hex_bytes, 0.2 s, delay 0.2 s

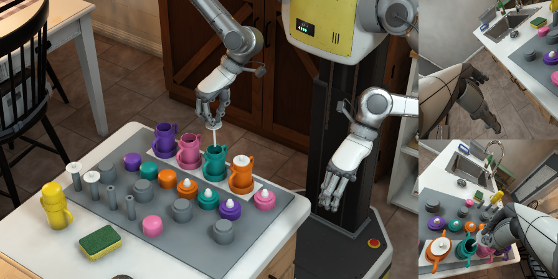R -22 1153 1509, 0 100 0, -90 0 -44, 0, tips 17 42 134, 26 58 135, 6 58 135, -11 47 60. L 280 1183 1253, -1 100 0, 63 0 78, 104, tips 9 10 133, 25 -112 135, 7 -113 135, -11 -113 131. Base. Camera 1366, -2 63 78, 100 3 0

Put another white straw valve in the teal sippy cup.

8097FF876800800800FFF800800800800800800800800800800800800800800800800800800000800800800800800800800800800800800800800800800
